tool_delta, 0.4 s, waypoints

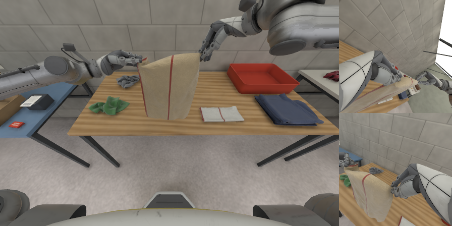R 125 176 432, -41 91 9, -20 -18 96, 0, tips 19 51 133, 26 59 137, 4 44 132, -11 50 131. L -118 193 435, 98 2 -18, -18 0 -98, 0, tips 18 -48 134, 27 -53 135, 7 -52 136, -11 -51 131. Base. Head 0 49. Camera 621, 0 75 66, 100 0 0

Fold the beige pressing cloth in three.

R504448511521511495501t504531483i493475488m501496497r500502500 L473550509498498500501t501485494i495512495m500506497r500500500 B500500500
